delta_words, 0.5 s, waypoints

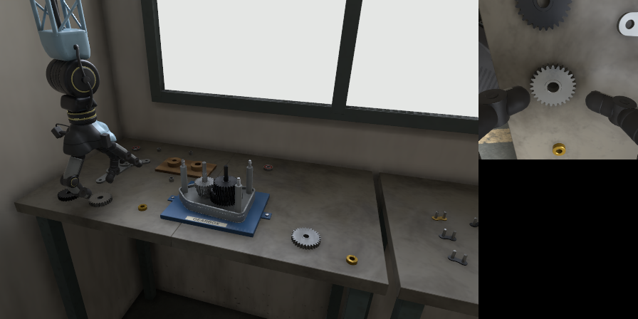R -356 421 716, 2 100 2, 38 -2 93, 57, tips 0 -41 165, 30 124 157, 0 39 167, -30 124 157. Camera 463, 0 43 90, 100 -1 0

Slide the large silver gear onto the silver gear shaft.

R right 1 down 39 near 5 tipaway 0 close 1t500500499i500500501m500500500r500500500
